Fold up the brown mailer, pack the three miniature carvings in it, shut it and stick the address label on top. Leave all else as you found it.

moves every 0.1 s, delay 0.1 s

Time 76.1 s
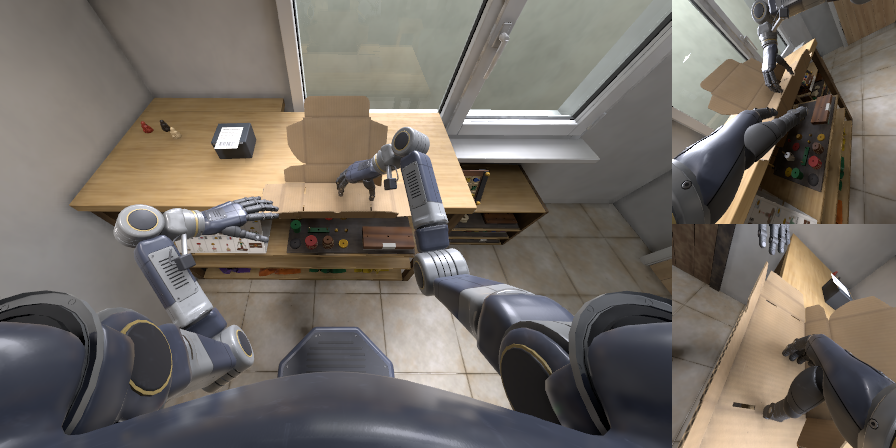C558 R512639364501600502403500525083t515498624i521596626m504596626r488597621l472596607e550615290 L438632325519597514422524443052t576438602i523376615m504366617r484366607l463380589e438630253 E500558

Lt458541506i499509504m500516504r502518508
Lt482520497m500507501r501511504
Lt491508498m500504500l501501501
hold
L505501501498498503500
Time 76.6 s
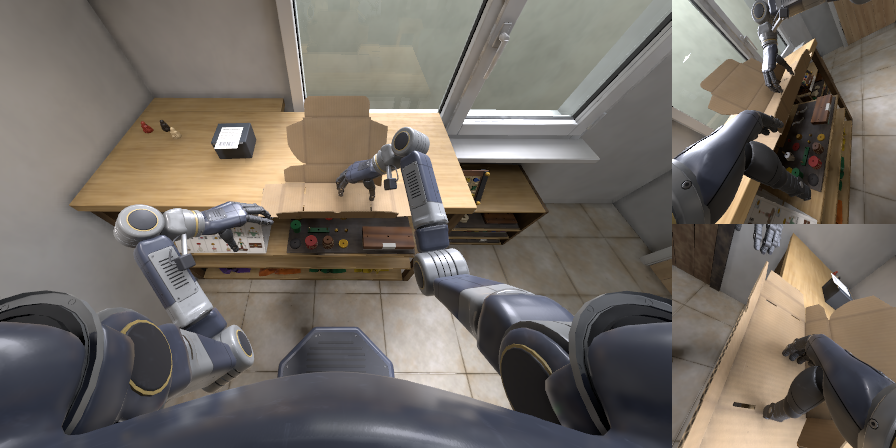C558 R512639364501600502403500525083t515498624i521596626m504596625r488597621l472596607e550615290 L438632325519597514422524443096t520511624i521394624m504394625r487392621l471397603e438630253 E500558

L513503503494494508500
L519504504491491511500
L520504505490490511500
L514503511492492509500
L506502522
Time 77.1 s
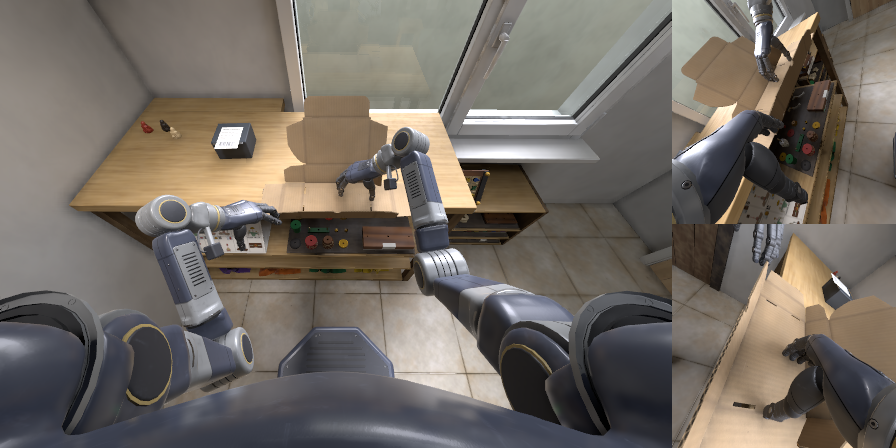C558 R512639364501600502403500525084t515498624i521596626m504596625r488597621l472596607e550615290 L444634326504600503427505432096t516512623i521395624m504394625r487393621l472396602e439631252 E500558

L504501529
L506501531500500500500
L511502529
L518504525
L524505518
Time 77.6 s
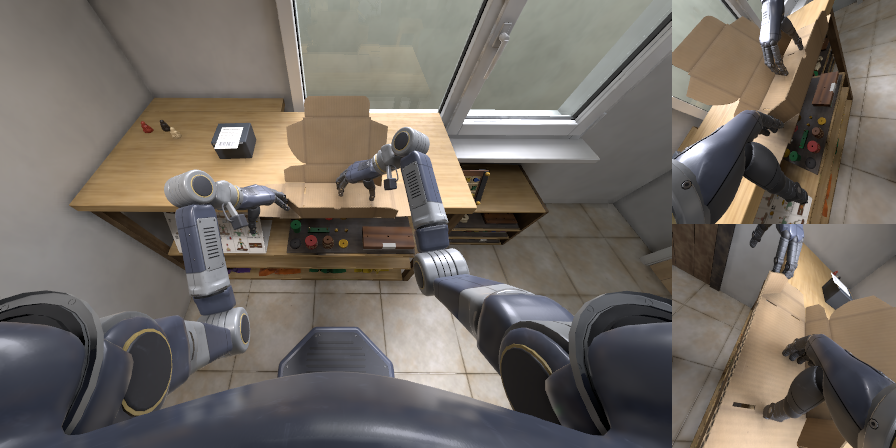C558 R512639364501600502403500525083t515498624i521596626m504596625r488597621l472596607e551615290 L449635340500600500429500429096t516512623i521395624m504394625r487393621l472396602e436628264 E500558

L528506511m500499500
L530506503
L530506495i501498499
L523504492
L511503495
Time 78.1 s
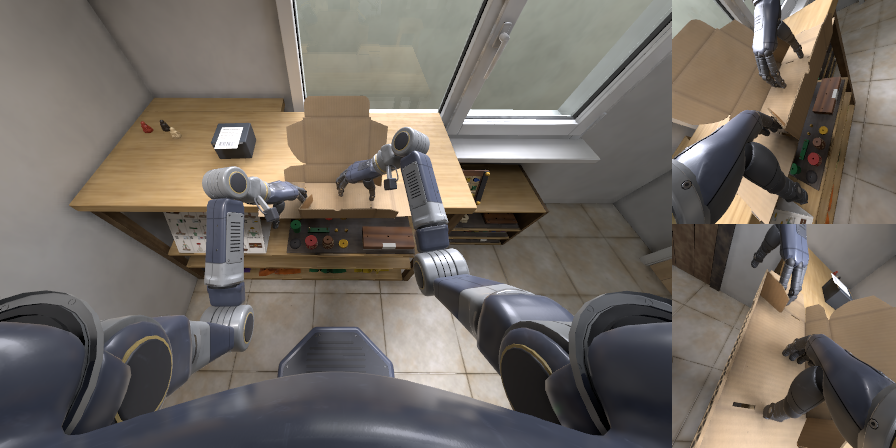C558 R512639364501600502403500525083t515498624i521596626m504596625r488597621l472596607e550615290 L463638345500600500429500429096t516512623i520396625m504393625r487393621l472396602e438628265 E500558

Li501496499
Rm502503502 Li501494498
Li501494498
hold
Li501498499
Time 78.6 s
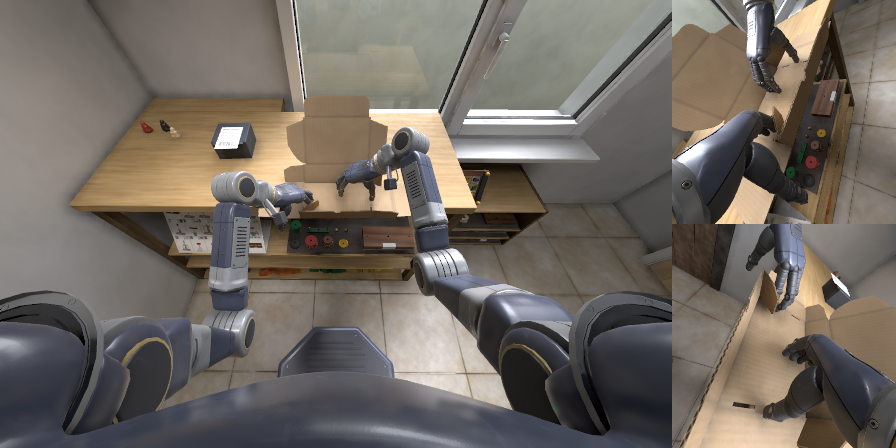C558 R512639364501600502403500525083t515498624i521596626m504596625r488597621l472596607e550615290 L466639344500600500429500429096t516512623i521393624m504393625r487393621l472396602e439628263 E500558

hold
hold
L491500517i500499500
L482499534
L472497536i500499500
